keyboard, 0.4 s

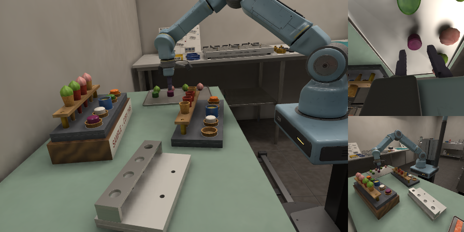R -39 272 1042, 0 100 -1, 3 1 100, 41. Base. Camera 1186, -3 37 93, 100 8 0

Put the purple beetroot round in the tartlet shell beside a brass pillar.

> a1 f1 w2
